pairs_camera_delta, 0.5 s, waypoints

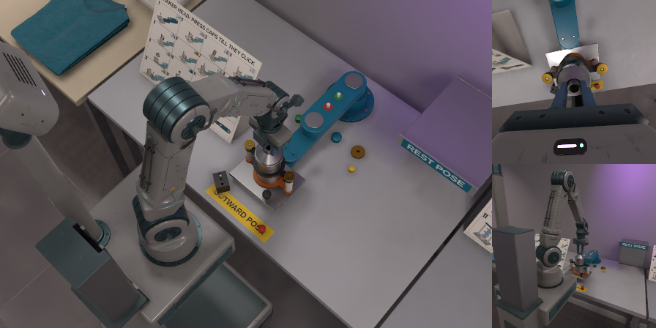R 63 -46 1528, 2 47 88, 67 65 -36, 25. Base. Camera 1555, -3 -46 -89

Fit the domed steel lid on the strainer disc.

position x=+0 y=+5 z=+10 grip=-25 | base forward=+0 left=+0 turn_left=+0.0
